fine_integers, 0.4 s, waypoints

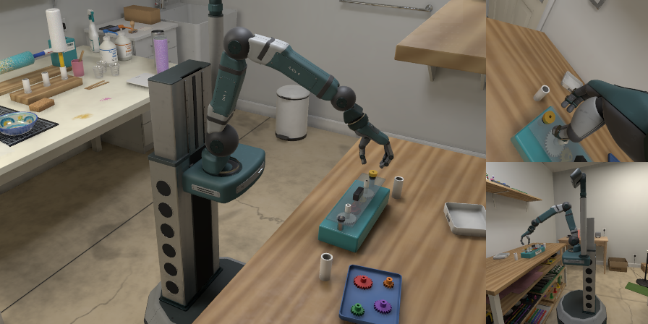R 548 122 155, 0 0 -100, 98 22 0, 40, tips 15 20 124, 24 75 126, 6 75 125. Base. Camera 862 -1313 925, -42 77 -48, 88 48 0
54776,12186,15462,19661,24491,-57,3992,1524,1971,12446,2355,7464,12582,612,7463,12529,0,0,0

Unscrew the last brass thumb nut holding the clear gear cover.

54813,13525,15280,19379,24752,-57,4022,1529,1944,12447,2352,7473,12580,609,7470,12525,-3,0,1
